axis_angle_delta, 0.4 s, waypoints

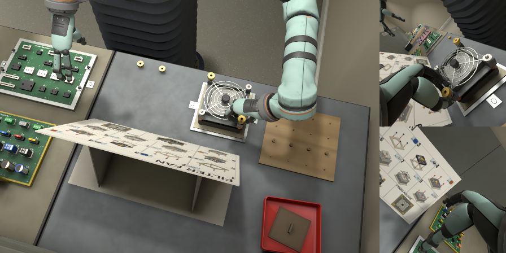R 461 17 245, 0 0 -100, 100 0 0, 81, tips 13 -10 103, 18 89 104, 3 90 105. L 440 415 95, -1 0 -100, 0 100 0, 20, tips 11 -21 104, 20 -53 105, 5 -53 104. Base. Camera 841 386 933, -38 -10 -92, -25 97 0

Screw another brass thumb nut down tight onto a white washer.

right position: 0.0 -0.2 0.0; rotation: 0.97 -0.07 -0.24 0.1
left position: 0.1 0.0 0.1; rotation: 0.00 -0.01 1.00 55.3; gripper: 2.1; thumb: 0.1 -0.1 0.1; index: 0.0 -0.2 0.1; middle: 0.0 -0.3 0.1
base: 0.0 0.0 0.0
